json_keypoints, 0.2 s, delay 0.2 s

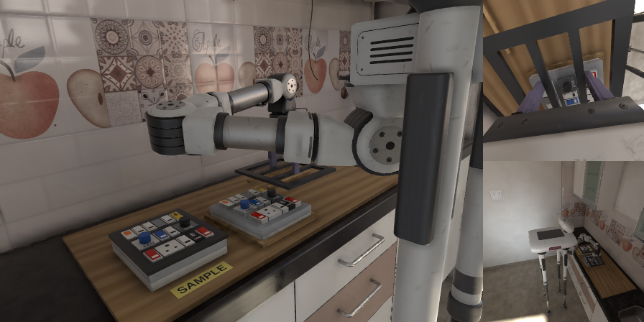R 565 -135 955, 0 0 -100, -100 6 0, 76. Base. Camera 7 514 1219, 72 -64 -27, -67 -74 -7
{"arm": {"points": [565.5, -135.0, 1074.8, 613.5, -138.2, 954.7, 517.3, -132.0, 954.8]}, "base": [0.0, 0.0, 0.000]}

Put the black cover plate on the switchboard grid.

{"arm": {"points": [571.7, -38.5, 1053.6, 612.6, -39.9, 933.2, 528.6, -37.2, 934.0]}, "base": [0.0, -0.1, 0.000]}
